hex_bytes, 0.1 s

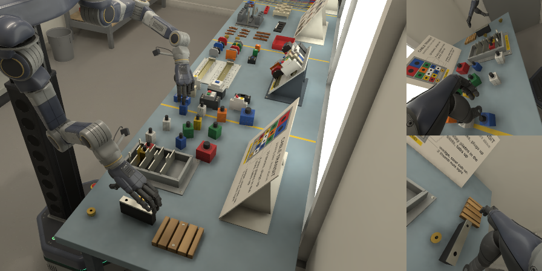R -169 863 734, -4 100 -8, 91 0 -41, 96, tips 15 -36 106, 21 130 107, 4 130 108, -12 131 105, -31 124 85. L -57 850 1293, 0 100 -1, -22 1 98, 21, tips 15 -29 124, 23 -65 125, 6 -65 125, -10 -40 66, -21 -39 60. Base. Camera 960, 3 63 77, 100 -5 0

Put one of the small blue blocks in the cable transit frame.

8008008008008008000008008008008008008008008008008008008008008008007BD8688357F57F682DC7F800800800800800800800800800800800800800800800800800800
